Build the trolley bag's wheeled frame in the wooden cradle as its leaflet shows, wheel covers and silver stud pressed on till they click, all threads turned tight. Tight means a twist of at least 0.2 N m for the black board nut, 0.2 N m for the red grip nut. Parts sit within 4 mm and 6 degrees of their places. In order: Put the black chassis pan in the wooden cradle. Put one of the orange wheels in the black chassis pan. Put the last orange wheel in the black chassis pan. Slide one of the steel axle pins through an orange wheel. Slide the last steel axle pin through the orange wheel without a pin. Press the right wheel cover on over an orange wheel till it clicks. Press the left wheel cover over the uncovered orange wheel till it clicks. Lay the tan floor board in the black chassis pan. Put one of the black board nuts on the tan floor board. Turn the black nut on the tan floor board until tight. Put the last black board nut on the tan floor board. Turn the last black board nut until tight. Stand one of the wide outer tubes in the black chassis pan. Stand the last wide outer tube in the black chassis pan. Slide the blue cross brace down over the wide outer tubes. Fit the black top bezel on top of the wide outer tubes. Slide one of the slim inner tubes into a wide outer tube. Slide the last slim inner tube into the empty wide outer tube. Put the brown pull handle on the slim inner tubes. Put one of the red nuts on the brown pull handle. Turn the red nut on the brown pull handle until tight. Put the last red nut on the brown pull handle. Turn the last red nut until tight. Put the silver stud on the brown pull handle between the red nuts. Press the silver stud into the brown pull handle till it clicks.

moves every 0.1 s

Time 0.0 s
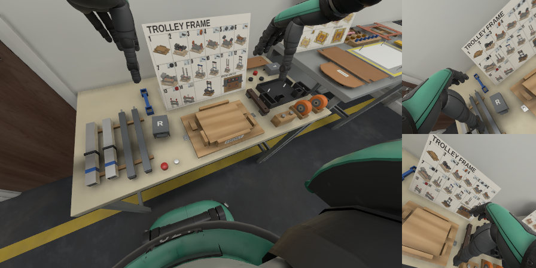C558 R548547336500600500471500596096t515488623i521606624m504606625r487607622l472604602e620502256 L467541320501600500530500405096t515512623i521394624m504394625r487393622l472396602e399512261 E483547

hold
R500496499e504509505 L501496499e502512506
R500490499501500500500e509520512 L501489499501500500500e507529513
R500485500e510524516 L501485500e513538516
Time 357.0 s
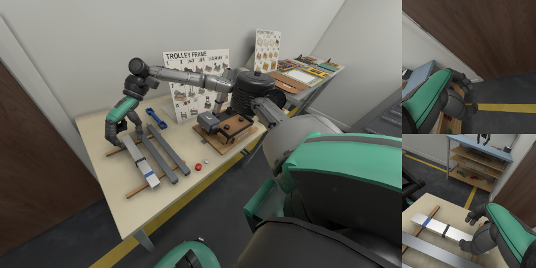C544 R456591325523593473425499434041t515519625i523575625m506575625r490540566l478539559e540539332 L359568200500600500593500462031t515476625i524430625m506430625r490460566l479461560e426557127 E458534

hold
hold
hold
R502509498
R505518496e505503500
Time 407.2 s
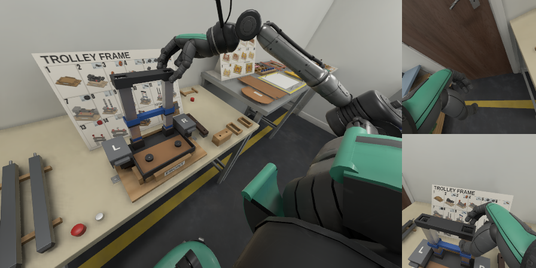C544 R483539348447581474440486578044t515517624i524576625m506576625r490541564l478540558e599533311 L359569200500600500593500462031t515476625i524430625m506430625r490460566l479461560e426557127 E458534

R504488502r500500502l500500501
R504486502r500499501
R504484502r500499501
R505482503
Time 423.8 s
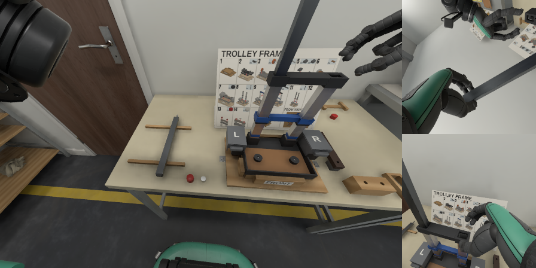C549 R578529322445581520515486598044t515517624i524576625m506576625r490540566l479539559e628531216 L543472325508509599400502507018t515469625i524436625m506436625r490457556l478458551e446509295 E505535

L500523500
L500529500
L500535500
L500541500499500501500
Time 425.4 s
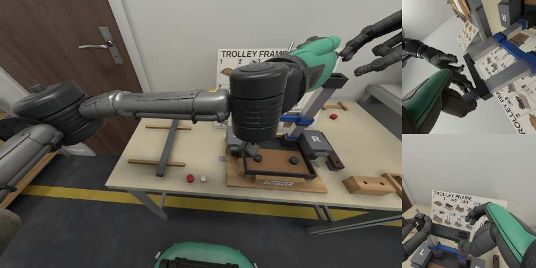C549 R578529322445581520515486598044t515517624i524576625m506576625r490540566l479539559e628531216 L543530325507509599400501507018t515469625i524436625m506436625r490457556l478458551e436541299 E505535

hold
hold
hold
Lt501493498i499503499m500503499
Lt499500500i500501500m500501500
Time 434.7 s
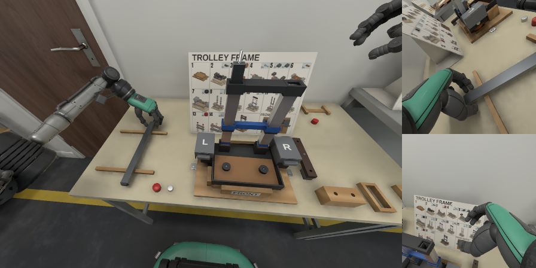C549 R578521322444581520514486598044t515517624i524576625m506576625r490540566l479539559e628529219 L443604356499600494400500507033t515477625i524429626m506429626r490460567l479461560e406559283 E505535

hold
Lt500496500i500505500m500503500
Lt500494500i500507500m500505500
Li500507500m500506500
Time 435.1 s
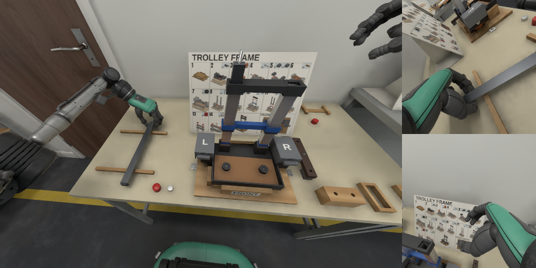C549 R578521322444581520514486598044t515517624i524576625m506576625r490540566l479539559e628529219 L443604356499600494400500507025t515473625i524434626m506432626r490460566l479461560e406559283 E505535

Lt500495500i500506500m500506500
Lt500495500m500506500
Lt500494498i499505498m500503498r500500499
Lt502481494i498511496m500508496r500500497l500500498
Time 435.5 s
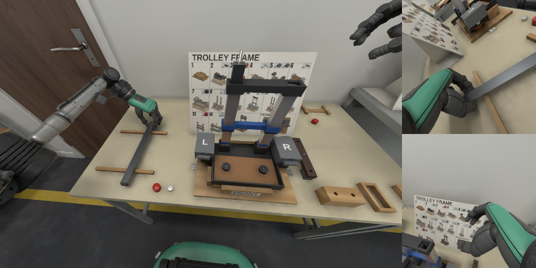C549 R578521322444581520514486598044t515517624i524576625m506576625r490540566l479539559e628529219 L443604356499600494400500507019t515471625i524437626m506437625r490460566l479461560e406559283 E505535

Lt503473489i498515494m500511494l501500497
Lt502475491i498513496m500510496r500500497
Li498514495m499511495r500500497l501499497
L500498500r500500497
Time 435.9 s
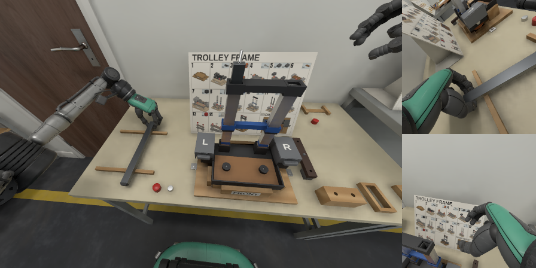C549 R578521322444581520514486598044t515517624i524576625m506576625r490540566l479539559e628529219 L443604356499600494400500507017t515470624i524437626m506437625r490460562l479460556e406559283 E505535

L500490499502500499500t502477492m499510496r500500497l500500498
L500481498505500499500t502478492i498513496r500500497l500500498
L500475496508500499500t502479493l500500498
L499472494509500499500i498512496m500509497r500499497l500499498
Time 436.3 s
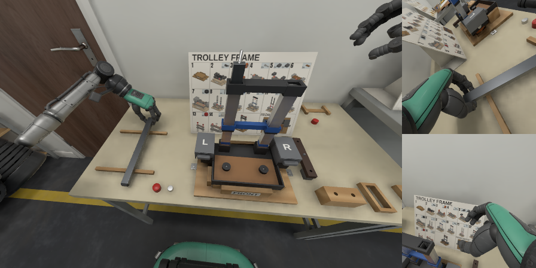C549 R578521322444581520514486598044t515517624i524576625m506576625r490540566l479539559e628529219 L443596355500600502400500507017t515470624i524438626m506437625r490460559l479460553e402558281 E505535

L499466492511500499500t502480493l500499498
L499459489513500499500m500508497e475489481
L499455487515500499500t502481494r500499499l500499499e474486479
L499454487515500498500e476486479
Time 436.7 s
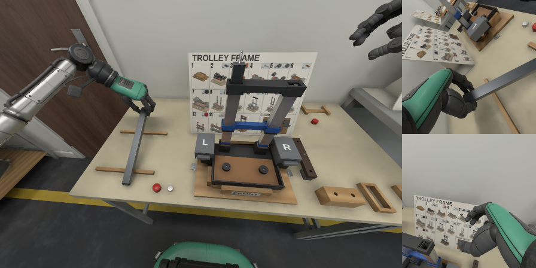C549 R578521322444581520514486598044t515517624i524576625m506576625r490540566l479539559e628529219 L442580352501598521400499507017t515470624i523437626m506437625r490458557l478458551e392554273 E505535

L498456487515500498500i499511496r500499499
L499457487514500498500r499499499
L499462489512500499500t502481494
L499470491510501499500
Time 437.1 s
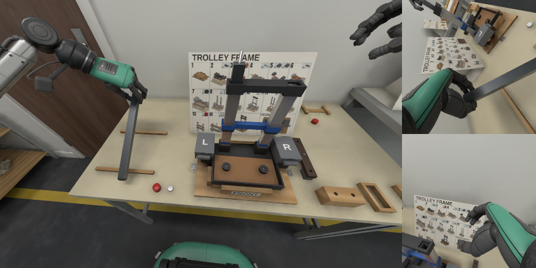C549 R578521322444581520514486598044t515517624i524576625m506576625r490540566l479539559e628529219 L442563348502592539400500506018t515470624i524438625m506437625r490458556l478458551e385549265 E505535

L499483495
hold
hold
hold
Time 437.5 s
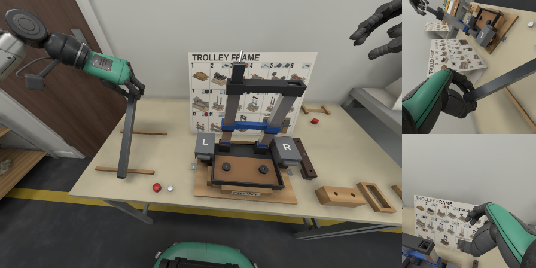C549 R578521322444581520514486598044t515517624i524576625m506576625r490540566l479539559e628529219 L442561347503591542400500507018t515470624i524438625m506437625r489458556l478458551e383548263 E505535

hold
L510487496502500499500
L521475492505499499500
L530463488508499499500
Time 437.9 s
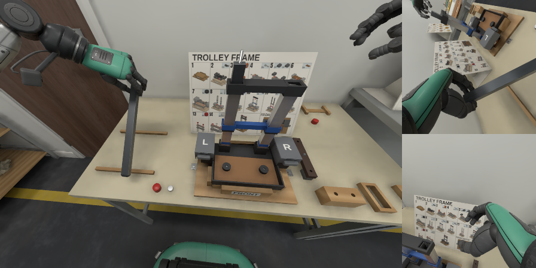C549 R578521322444581520514486598044t515517624i524576625m506576625r490540566l479539559e628529219 L447554345504589546400501506018t515470624i524438625m506437625r489458556l478458551e384548264 E505535

L535459486509500499500
L537455485509500498500
L537455485509500498500e510489517
L537455485509500498500
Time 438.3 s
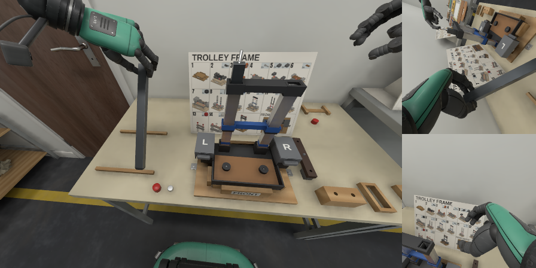C549 R578521322444581520514486598044t515517624i524576625m506576625r490540566l479539559e628529219 L462536340505582557400502506018t515470624i524438625m506437625r489458556l478458551e387545269 E505535

L537455484509500498500
L537455485509500498500
L537455485509500498500
L538456485510500498500
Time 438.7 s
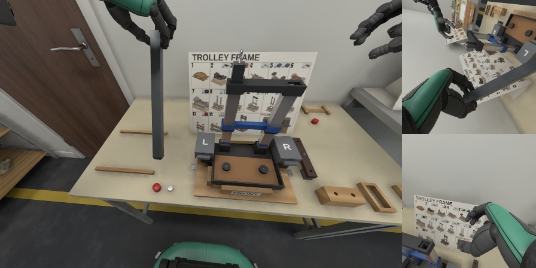C549 R578521322445581520514486598044t515517624i524576625m506576625r490540566l479539559e628529219 L477518335507574567400503507018t515470624i524438625m506437625r489458556l478458551e394539279 E505535

L538456485510500498500
L537456485510500498500t503480494m500507498r500499500
L537456485509500498500
L537456485509500498500
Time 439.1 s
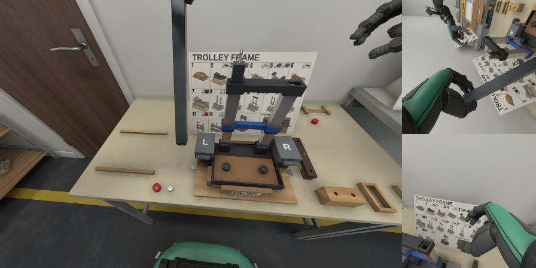C549 R578521322445581520514486598044t515517624i524576625m506576625r490540566l479539559e628529219 L492500329508564576400505507018t515470624i524438625m507437625r490457556l478458551e406529288 E505535

L537456485510500499500e530465512
L537455486510500498500
L537455485510500498500t502482494i498511497
L538456485510500498500
